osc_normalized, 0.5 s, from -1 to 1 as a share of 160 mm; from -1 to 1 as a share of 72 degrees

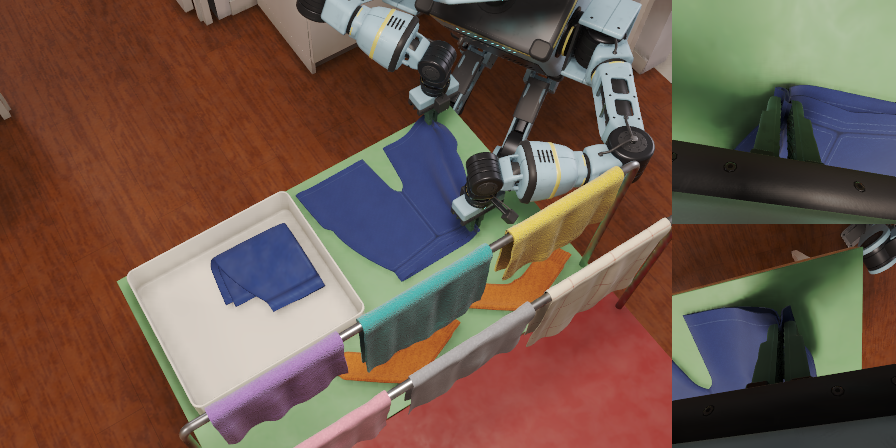R 388 -30 845, 0 0 -100, -89 46 0, 4. L 586 190 816, 1 1 -100, 89 -45 1, 8. Base. Camera 1447 433 2372, -39 -29 -87, -53 85 -4

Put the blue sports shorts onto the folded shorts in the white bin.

[0.235, -0.112, 0.313, 0.000, 0.000, 0.000, 1.00, 0.123, -0.064, 0.147, -0.006, -0.013, 0.000, 0.86, 0.000, 0.000, 0.000]
